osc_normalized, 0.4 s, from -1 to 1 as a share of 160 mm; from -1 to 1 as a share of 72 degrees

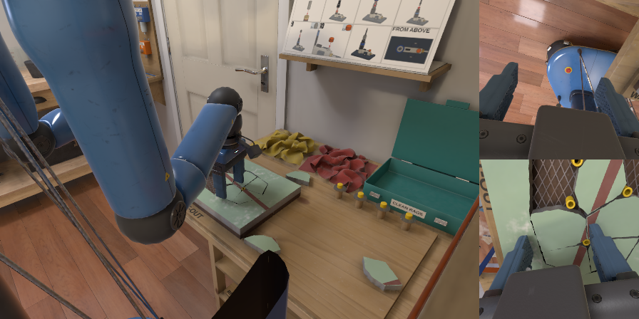R 408 -91 870, 0 0 -100, 100 10 0, 70. L 400 260 911, 0 0 -100, 0 -100 0, 94. Base. Camera -60 -523 1318, 66 56 -50, 63 -78 -4

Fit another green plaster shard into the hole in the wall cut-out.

[-0.199, -0.412, 0.040, 0.001, -0.001, -0.035, -0.10, 0.000, 0.000, 0.000, 0.000, 0.000, 0.000, -1.00, 0.000, 0.000, 0.000]
